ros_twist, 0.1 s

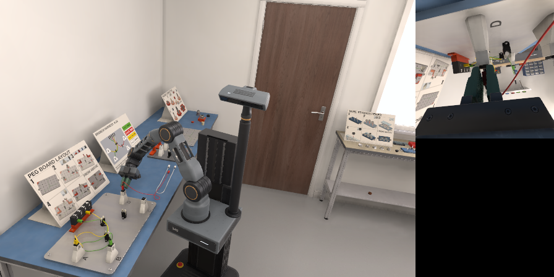R 166 -395 104, 75 22 -63, -28 96 1, 10. Base. Camera 1106 553 987, -82 -40 -41, -47 88 7

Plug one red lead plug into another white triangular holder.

twist: {linear: {x: 0.000, y: 0.000, z: -0.013}, angular: {x: 0.00, y: 0.00, z: 0.00}}
gripper: {position: 0.000}
cmd_vel: {linear: {x: 0.000, y: 0.000}, angular: {z: 0.00}}
